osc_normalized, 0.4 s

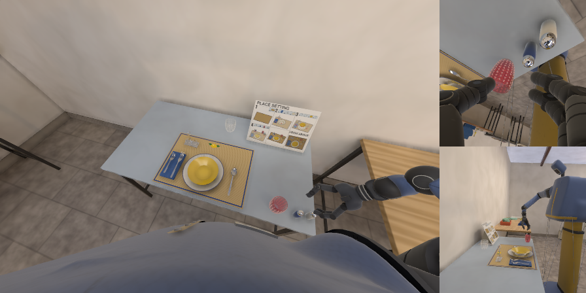R 336 -446 171, -5 57 -82, -90 -38 -21, 54, tips 0 -39 177, 15 37 178, -15 37 178. Base. Head 4 55. Camera 123 -5 911, 57 5 -82, 7 -100 -1

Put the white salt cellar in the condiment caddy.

[-0.081, -0.395, -0.214, -0.032, 0.235, -0.104, 0.29, 0.000, 0.000, 0.000, 0.000, 0.000, 0.000, 0.000, 0.000, 0.000, 0.000, 0.000, 0.000, 0.000, 0.000]
